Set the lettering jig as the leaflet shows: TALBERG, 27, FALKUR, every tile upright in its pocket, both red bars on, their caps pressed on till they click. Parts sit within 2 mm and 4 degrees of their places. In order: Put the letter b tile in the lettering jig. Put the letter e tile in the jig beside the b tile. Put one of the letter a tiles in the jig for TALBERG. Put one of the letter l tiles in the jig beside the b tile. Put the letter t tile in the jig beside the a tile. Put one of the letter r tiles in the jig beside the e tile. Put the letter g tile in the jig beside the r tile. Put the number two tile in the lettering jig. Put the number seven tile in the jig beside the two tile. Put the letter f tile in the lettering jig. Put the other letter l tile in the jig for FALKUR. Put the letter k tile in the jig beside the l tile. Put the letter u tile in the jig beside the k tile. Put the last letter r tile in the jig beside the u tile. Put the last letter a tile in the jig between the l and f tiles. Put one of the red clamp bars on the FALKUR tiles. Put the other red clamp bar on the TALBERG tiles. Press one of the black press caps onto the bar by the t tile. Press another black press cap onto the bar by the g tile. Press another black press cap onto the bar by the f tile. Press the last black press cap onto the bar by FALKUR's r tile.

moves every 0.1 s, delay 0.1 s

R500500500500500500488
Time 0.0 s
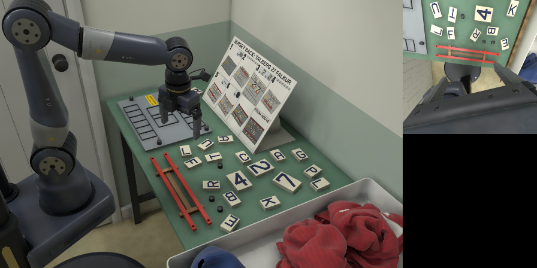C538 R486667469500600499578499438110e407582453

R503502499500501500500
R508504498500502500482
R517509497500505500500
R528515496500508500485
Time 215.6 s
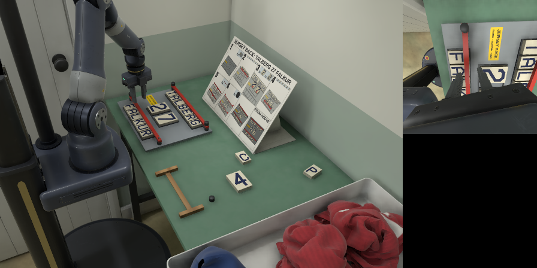C538 R438715580500600501574500568036e421590532

R533500444
R533500443
R532500444
R533500444
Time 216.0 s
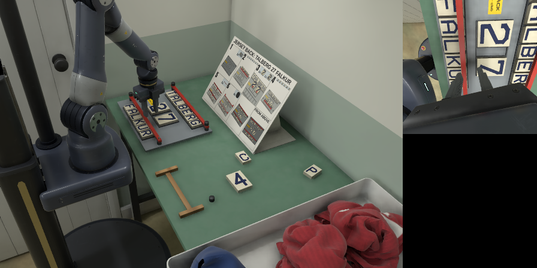C538 R453715556499600501574500568036e425586520

R532500445500500499500
R533500444
R533500444
R534500445
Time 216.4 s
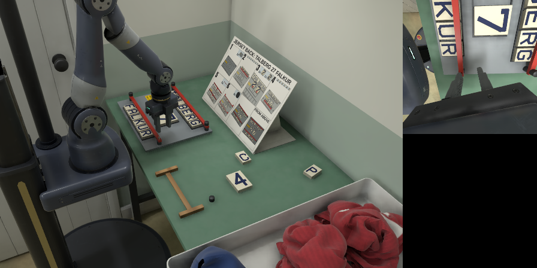C538 R467715532499600501574500568036e429585509

R533499445
R533500444
R533500444
R534500445
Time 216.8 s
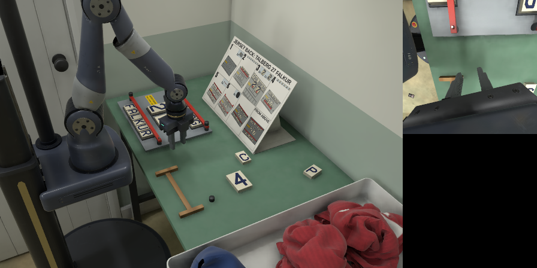C538 R481715508499600501574499568036e435585501

R534500444
R533500445
R534500444
R533500446
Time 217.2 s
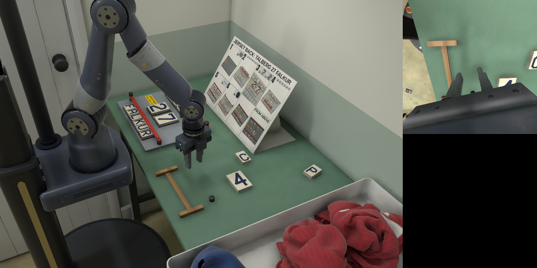C538 R496715484499600501574500567036e445588492

R529500451
R523501461
R517504473
R510508484
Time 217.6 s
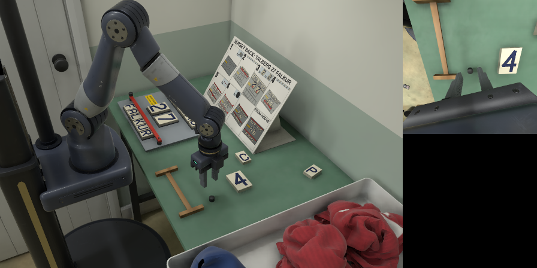C538 R507716465499600501574500567036e453593482

R505509492
R502507498
R500504500
hold
